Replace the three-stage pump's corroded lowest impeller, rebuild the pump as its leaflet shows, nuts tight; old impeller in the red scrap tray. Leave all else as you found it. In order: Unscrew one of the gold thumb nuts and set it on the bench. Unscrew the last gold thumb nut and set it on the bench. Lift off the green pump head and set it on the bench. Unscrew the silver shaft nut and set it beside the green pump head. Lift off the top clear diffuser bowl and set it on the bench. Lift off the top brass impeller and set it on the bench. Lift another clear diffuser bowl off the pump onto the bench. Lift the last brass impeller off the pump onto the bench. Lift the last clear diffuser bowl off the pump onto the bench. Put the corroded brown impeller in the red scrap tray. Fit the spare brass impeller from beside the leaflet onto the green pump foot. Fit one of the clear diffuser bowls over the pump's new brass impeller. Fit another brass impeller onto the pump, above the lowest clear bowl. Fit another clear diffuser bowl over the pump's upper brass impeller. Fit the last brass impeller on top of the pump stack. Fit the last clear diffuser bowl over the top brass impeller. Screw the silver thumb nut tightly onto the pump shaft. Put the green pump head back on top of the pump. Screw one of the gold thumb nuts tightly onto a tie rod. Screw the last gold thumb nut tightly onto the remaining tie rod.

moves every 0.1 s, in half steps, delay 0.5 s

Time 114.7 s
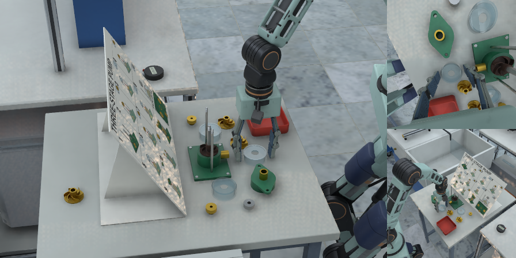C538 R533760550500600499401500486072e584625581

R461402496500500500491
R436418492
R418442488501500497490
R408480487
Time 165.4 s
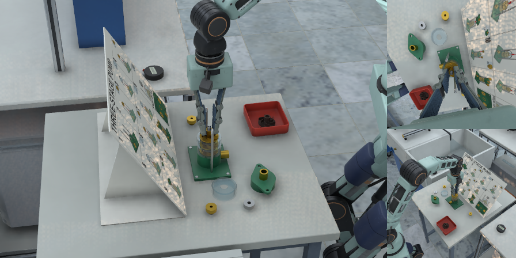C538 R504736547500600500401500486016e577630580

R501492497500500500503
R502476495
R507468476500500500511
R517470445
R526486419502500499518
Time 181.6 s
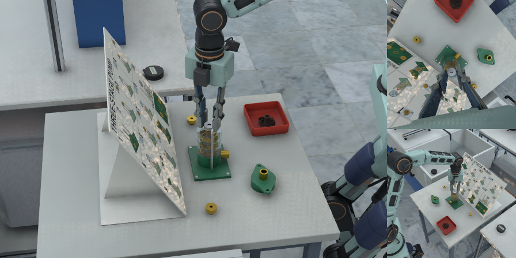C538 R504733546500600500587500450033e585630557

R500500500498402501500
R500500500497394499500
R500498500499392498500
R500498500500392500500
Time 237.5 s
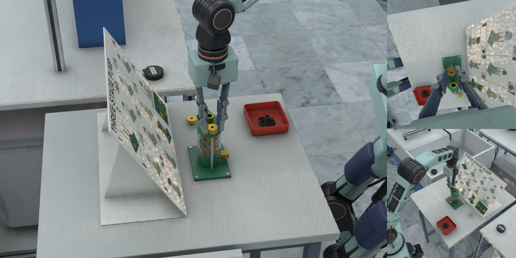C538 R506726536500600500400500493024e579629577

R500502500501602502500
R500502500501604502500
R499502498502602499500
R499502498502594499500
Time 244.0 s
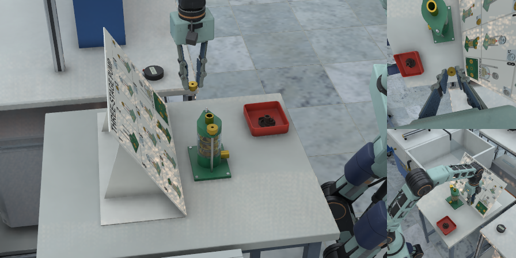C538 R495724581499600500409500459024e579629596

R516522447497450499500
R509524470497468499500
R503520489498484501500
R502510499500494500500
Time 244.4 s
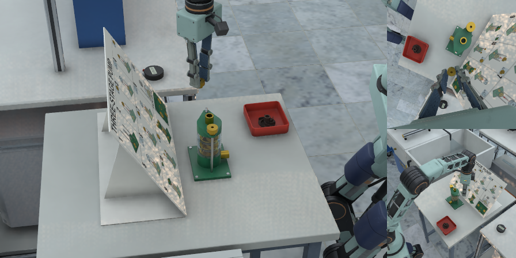C538 R501717564500600501449501414024e582627593

hold
R500500500
hold
R500502500
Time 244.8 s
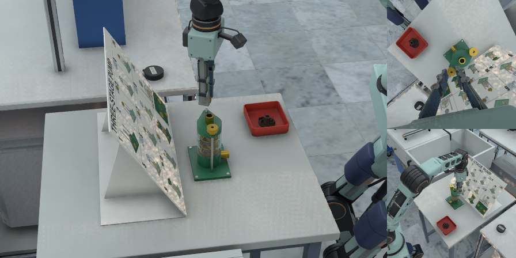C538 R503722556500600500474500403024e580628593

R500510500
R500516500
R500516500
R500514500500506500500
R500508500500540500500
R499502498500576500500
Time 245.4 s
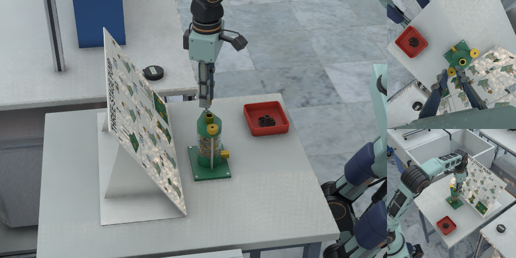C538 R503722557500600500475500403024e580628593

R499502498500596500500
R499502498501604502500
R499502498501608502500
R497502499500608500500
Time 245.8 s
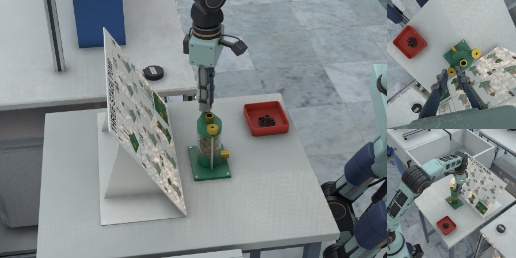C538 R503726557500600500469500405024e579629592

R497502499500610500500
R497502499501610502500
R497502499501608502500
R497502499500608500500
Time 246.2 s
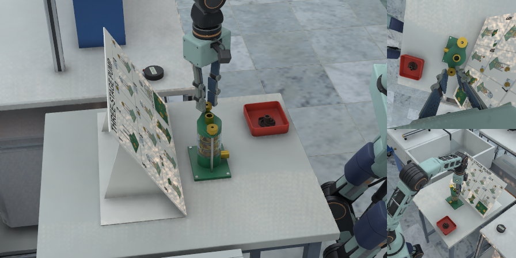C538 R503726557500600500413500450024e581627587

R497502499500608500500
R497502499503608501500
R497502499503610501500
R497502499501608502500
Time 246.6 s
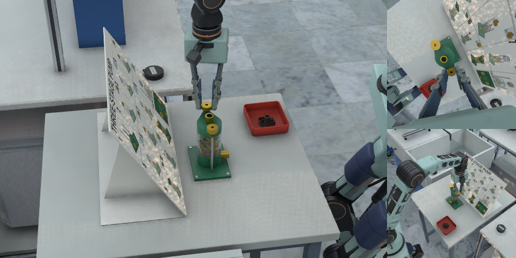C538 R503726557500600500405500530024e582627583

R497502499501610502500
R497502499501610502500
R497502499501610502500
R497502499503610501500
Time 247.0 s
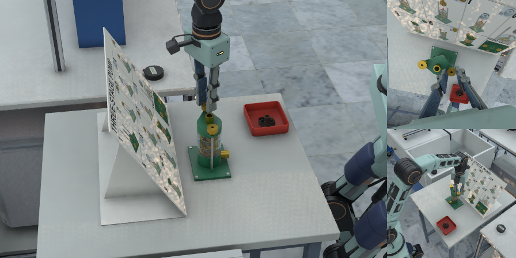C538 R503726557500600500458500591024e583626578

R497502499502608499500
R497502499502608499500
R499502498503610501500
R500502500503610501500
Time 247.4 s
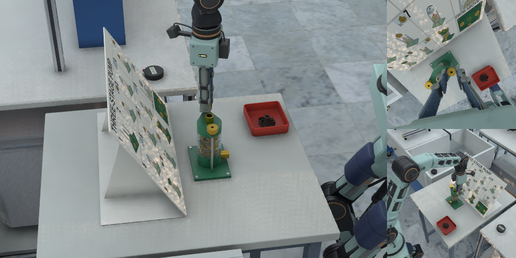C538 R503726557500600500539500592024e584626574

R500502500500608500500
R500502500500608500500
R499502498502600499500
R499502498502584499510
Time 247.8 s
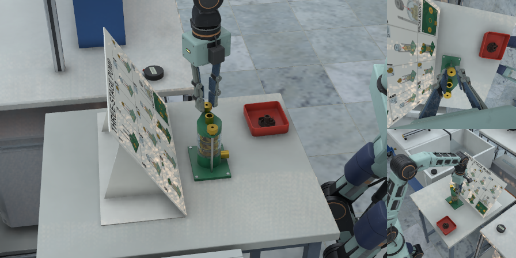C538 R503726557500600500594500534024e585627569

R499502498500550500506
R500502500500518500500
hold
R500500500500492500500
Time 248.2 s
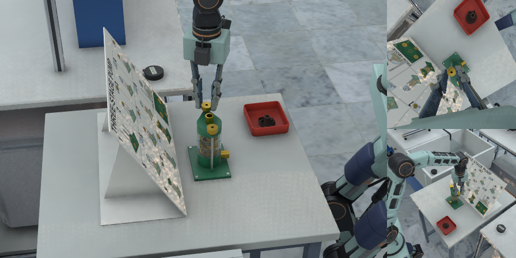C538 R503726557500600500589500455024e586627565

R500500500500460500500
R498498501500424500500
R498498501500402500500
R500500500500396500500
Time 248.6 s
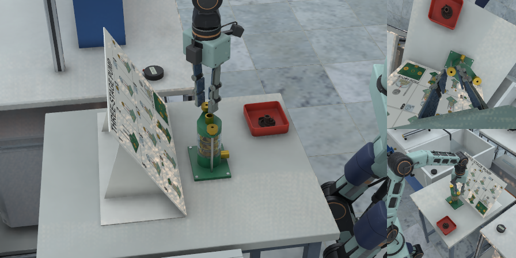C538 R503726557500600500571500429030e586628563

R502500499500392500500
R500500500498392501500
R500500500498392501500
R500500500500392500500
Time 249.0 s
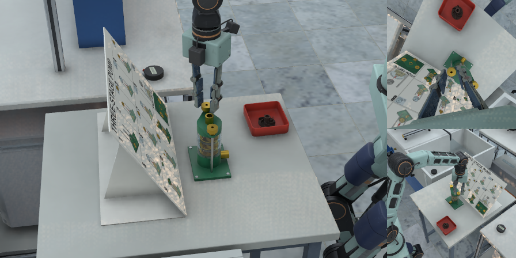C538 R503726557500600500592500462030e585627566

R500500500499390498500
R500500500499390498500
R500500500500392500500
R499498498500392500500
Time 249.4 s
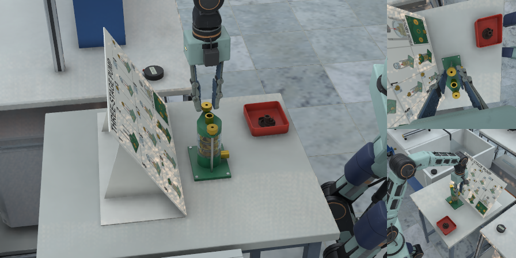C538 R503726557500600500591500541030e585626571

R500500500500390500500
R499502503499392498500
R500500500499392498500
R499500498500390500500
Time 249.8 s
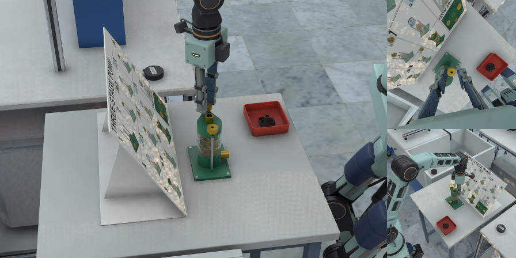C538 R503726557500600500531500595030e584626575

R500500500500392500500
R500500500500392500500
R500500500497392499500
R500500500499392498500e497502515
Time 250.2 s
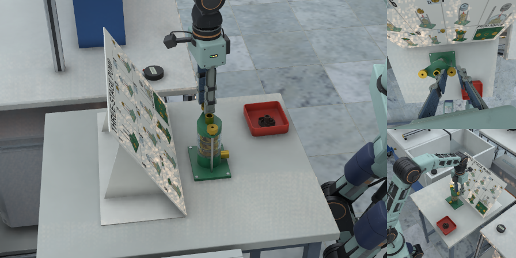C538 R503726557500600500451500587030e582626580

R500500500500390500500
R501500497500390500500
R500500500500392500500
R498500501500394500500
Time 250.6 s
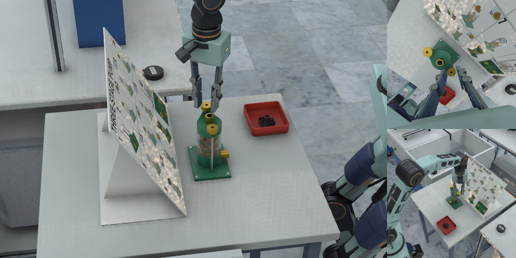C538 R503726557500600500403500523030e581627585

R500500500499400498500
R500500500499414498500
R500500500500450500500
hold
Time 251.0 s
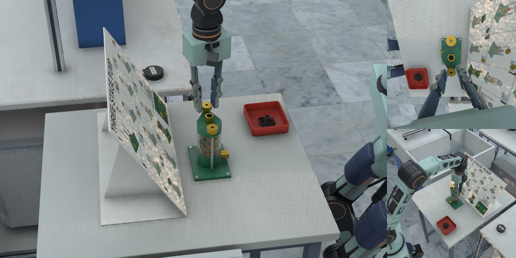C538 R503726557500600500417500444030e580628588

R500500500498498501500
R500500500498500501484
R500500500500500500500
hold
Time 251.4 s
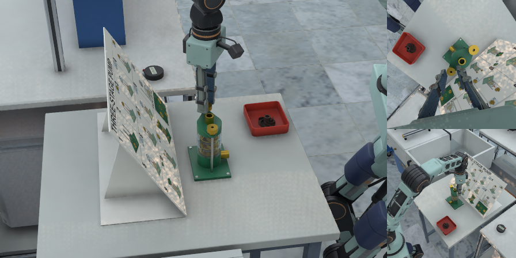C538 R503726557500600500472500404030e579629592

hold
hold
hold
hold
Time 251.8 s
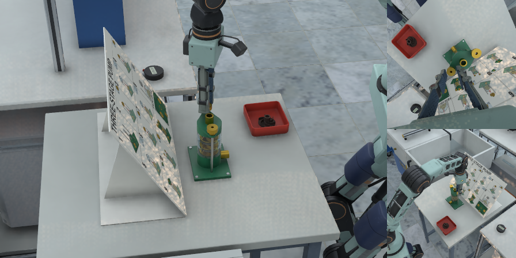C538 R503726557500600500475500403027e579629592

hold
R499500498500540500500
R499500498500580500500
R499500498500598500500
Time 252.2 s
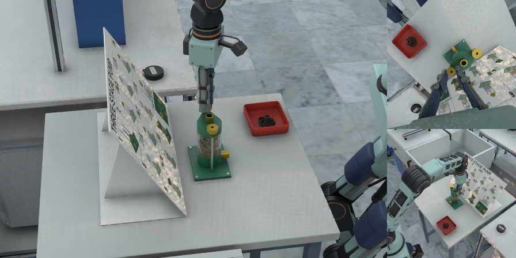C538 R503726557500600500475500403024e579629592

R499500498500606500500
R499500498500608500500
R499500498500610500500
R498500497503610501500
R498500497502610499500
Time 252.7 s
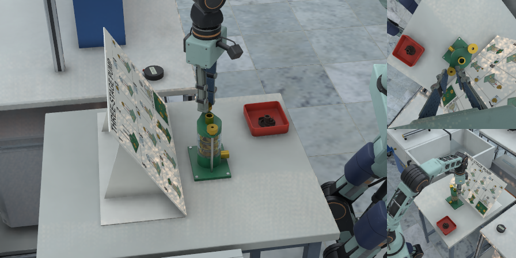C538 R503726557500600500440500420024e580628589

R498500497500608500500
R498500497499610503500
R498500497501610502500
R496500497501608502500
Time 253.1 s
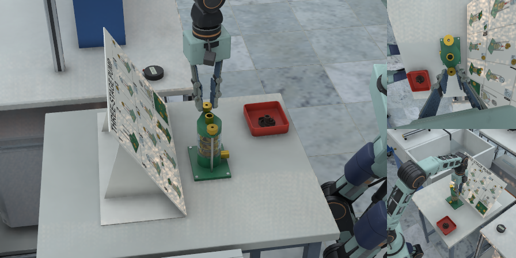C538 R503726557500600500401500490024e581627584

R496502497501610502500
R496502497501610502500
R496502497501610502500
R497502499503608501500
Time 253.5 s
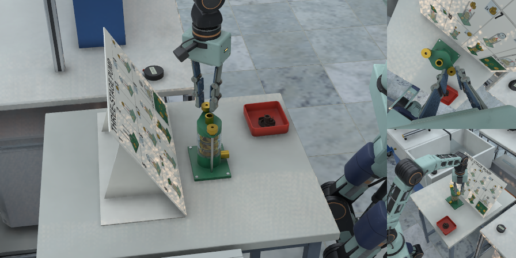C538 R503726557500600500425500566024e583626580

R497502499503610501500
R497502499503608501500
R497502499503610501500
R497502499503610501500
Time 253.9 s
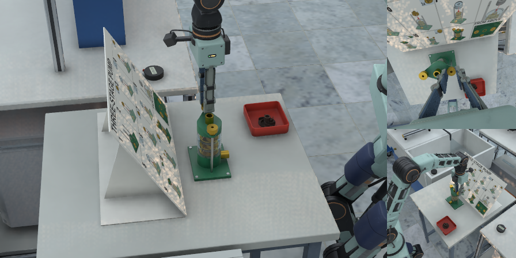C538 R503726557500600500498500600024e584626576

R497502499500610500500
R498502501500608500500
R498502501500610500500
R498502501502608499500
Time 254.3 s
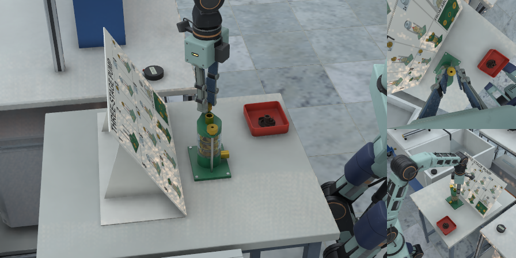C538 R503726557500600500572500569024e585626571

R498502501502600499500
R500502500502586499510
R500502500500552500506
R500502500500516500500
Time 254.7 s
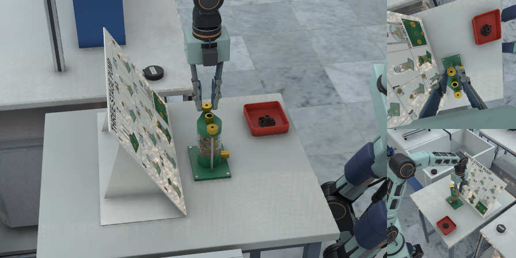C538 R503726557500600500600500494024e586627567

hold
R500498500502494499500
R500500500500460500500
R500500500500424500500
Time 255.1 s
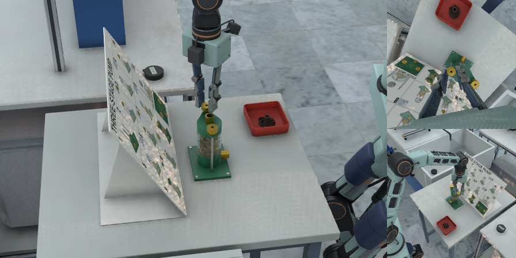C538 R503726557500600500573500432028e586628563

R501500502500404500500
R499500498500396500500
R500500500498390501500
R498500501498392501500
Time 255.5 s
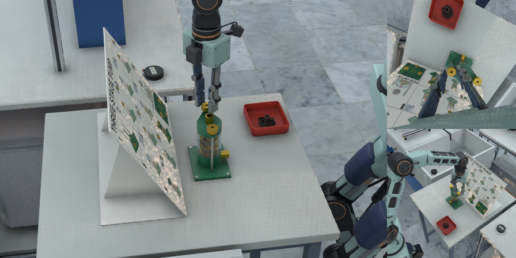C538 R503726556500600500575500434030e586628563

R501500502500392500500
R500498500499390498500
R500498500499392498500
R500500500500392500500
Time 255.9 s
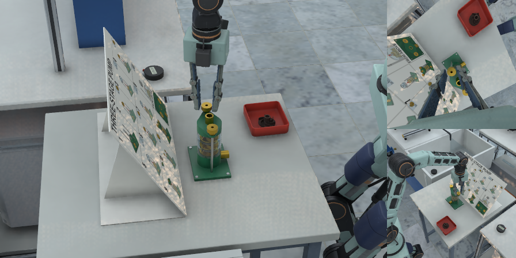C538 R503726556500600501600500502030e585627568

R500500500500390500500
R500500500500392500500
R500500500499392498500
R500500500499392498500
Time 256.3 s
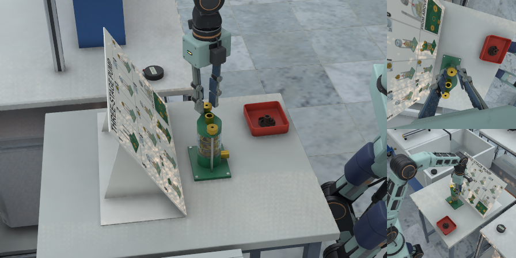C538 R503726557500600500567500575030e584626573

R500500500500390500500
R500500500498390501500
R500500500499394498500
R500500500500392500500
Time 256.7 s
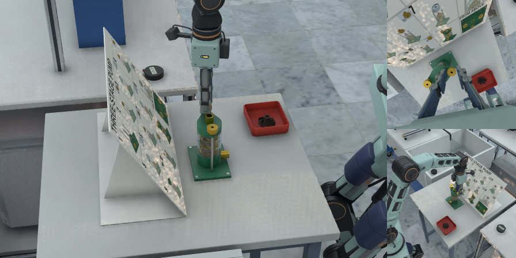C538 R503726557500600500490500600030e583626577

R499500498500392500500
R500500500500390500500
R500500500499392498500
R500500500499390498500
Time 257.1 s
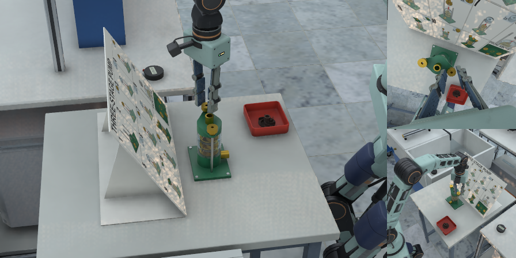C538 R503726557500600500420500560030e582627582

R500500500500390500500
R500500500500392500500
R500500500500402500500
R498500501500416500500
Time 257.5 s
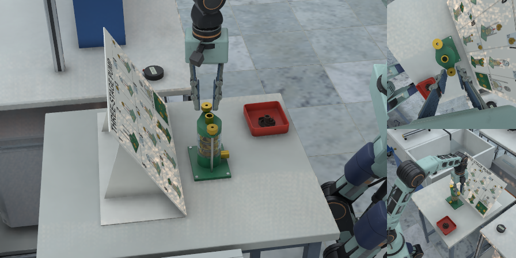C538 R503726557500600500402500482030e581627586

R500500500499448498500
hold
hold
R500500500500500500484
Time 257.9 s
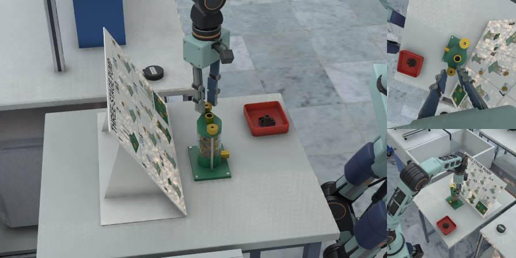C538 R503726557500600501446501416030e579629591

hold
R500502500
hold
hold
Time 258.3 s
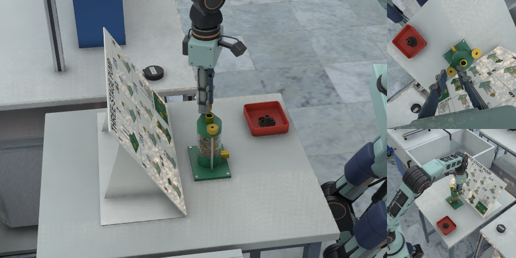C538 R503726557500600500475501403030e578629593

hold
hold
hold
R499502498498540501500
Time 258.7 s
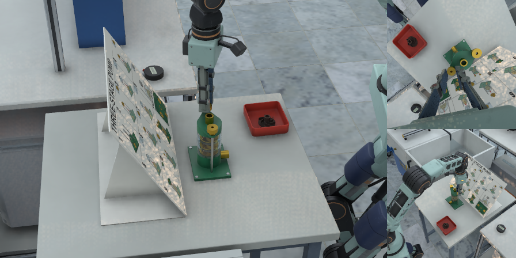C538 R503726557500600501475501403025e578629593

R499502498499580503500
R501502497501598502500
R501502497500606500500
R501502497500608500500
R499502498500610500500
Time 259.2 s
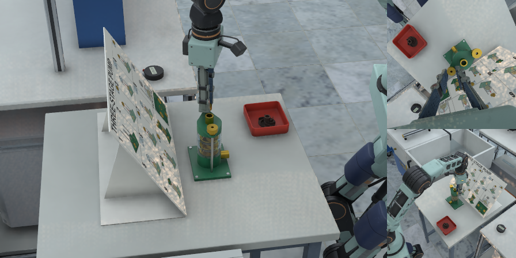C538 R503726557500600500471501404024e579629592

R498502497501608502500
R498502497501608502500
R498502497501608502500
R498502497501610502500
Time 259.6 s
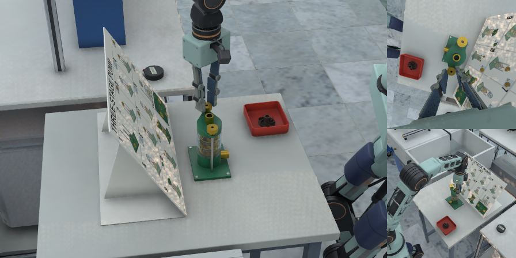C538 R503726557500600500413500451024e580628587

R498502497501610502500
R498502497501610502500
R496502497501610502500
R496502497501608502500
